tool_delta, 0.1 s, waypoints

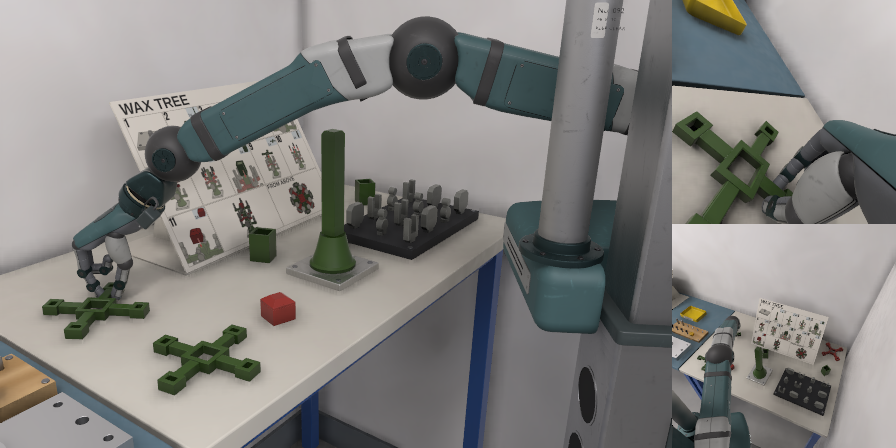R -335 404 833, 0 100 1, -99 -1 11, 2, tips 15 34 124, 16 58 125, 6 44 72. Base. Camera 1220, 0 34 94, 100 -1 0

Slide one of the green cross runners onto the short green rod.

R500500498500500500498t501514495i502488495m500500497 B500500499
